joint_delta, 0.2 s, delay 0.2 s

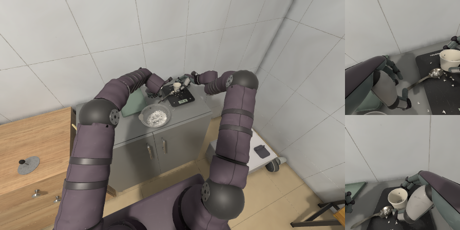R joints 29 46 -4 83 -104 -39 113, 747 -369 46, 19 72 -67, 97 -25 0, 40, tips 15 11 140, 24 67 141, 6 66 140, -9 33 67, -22 33 60. L joints -34 67 -8 57 139 -36 -105, 703 -223 40, 4 -28 -96, -97 -25 3, 13, tips 16 -21 122, 16 -63 123, 6 -35 80, -9 -32 70, -22 -32 63. Torso joints 453. Camera 45 -33 692, 58 -25 -77, -39 -92 0

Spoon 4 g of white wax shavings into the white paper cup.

R500501500499500500500497t500501500i500499500m500501499r500500500l500500500 L499503496506495510510500t500500499i500501500m500500500r500500500l500500500
